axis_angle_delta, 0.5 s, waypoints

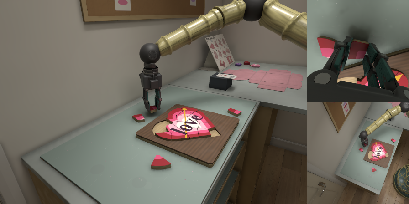R 821 -124 59, 0 0 -100, -68 -74 0, 36. Camera 409 547 417, 47 -78 -40, -86 -50 -4

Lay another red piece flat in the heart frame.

position: -7.3 1.3 2.7; rotation: 0.01 -0.04 1.00 38.3; gripper: 2.6
